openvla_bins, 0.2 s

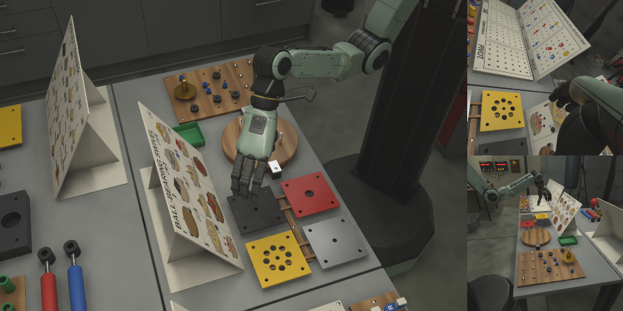R 68 39 1130, 2 66 75, -34 71 -62, 115, tips 19 -24 141, 27 138 141, 5 138 143, -16 138 138. Base. Camera 1071, -2 -66 -75

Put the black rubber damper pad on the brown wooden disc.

127 129 137 127 111 106 255 128 130 128 128 122 129 128 125 128 128 127 128 128 128 128
